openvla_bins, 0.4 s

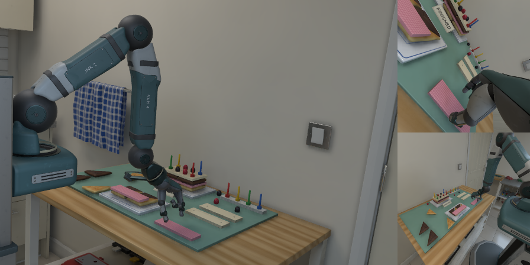R -80 266 1323, 14 99 0, 65 -10 75, 36, tips 15 12 124, 15 82 125, 6 43 74. Base. Camera 572, 10 -98 -19

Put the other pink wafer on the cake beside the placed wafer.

137 135 120 124 127 124 95 128 128 128 128 128 128 128 128 128 128 128 128
